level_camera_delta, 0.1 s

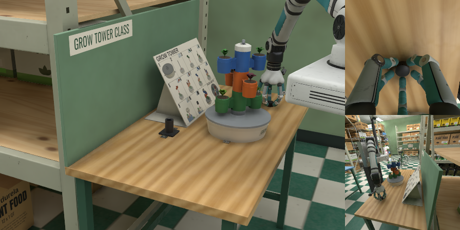R 445 634 1785, 0 100 0, -10 0 -99, 41, tips 0 -29 146, 27 -9 146, 17 23 146, -17 24 146, -27 -9 146. Base. Camera 655, 1 37 93, 100 -2 0

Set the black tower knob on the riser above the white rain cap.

R500500500500500500501t500501501i500500501m500500501r500500501l500500501 B500500500
